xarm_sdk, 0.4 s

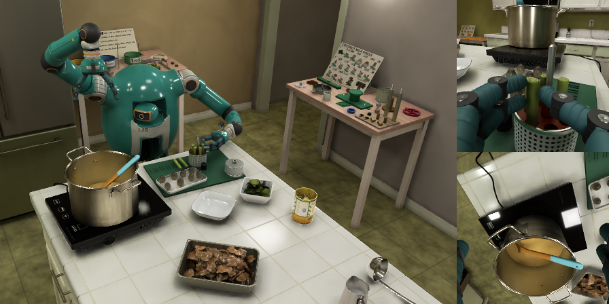R 442 -309 422, 11 -3 -99, 18 98 -1, 126, tips 0 -75 146, 12 74 147, -12 74 147. L 413 164 99, 43 -90 0, -90 -43 -1, 11, tips 0 14 145, 12 -14 146, -12 -14 147. Base. Camera 2062 -615 1115, -76 42 -50, 45 89 6
right.set_servo_cartesian([442.2, -309.2, 422.3, -179.7, 6.6, 169.5])
right.set_gripper_position(850)
right.move_thumb(0.0, -74.9, 145.6)
right.move_index(11.5, 73.7, 146.7)
right.move_middle(-11.5, 73.7, 146.7)
left.set_servo_cartesian([412.7, 164.1, 98.5, -99.1, -89.2, -145.7])
left.set_gripper_position(74)
left.move_thumb(0.0, 14.3, 145.1)
left.move_index(11.5, -14.0, 146.3)
left.move_middle(-11.5, -13.7, 146.6)
base.move(0.0, 0.0, 0.0)

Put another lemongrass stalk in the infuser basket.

right.set_servo_cartesian([442.3, -309.2, 422.0, -179.7, 6.6, 169.5])
right.move_index(11.5, 73.6, 146.8)
right.move_middle(-11.5, 73.6, 146.8)
left.set_servo_cartesian([412.7, 164.1, 99.6, -98.5, -89.2, -146.3])
left.set_gripper_position(110)
left.move_thumb(0.0, 17.2, 145.1)
left.move_index(11.5, -15.8, 146.3)
left.move_middle(-11.5, -16.5, 146.6)
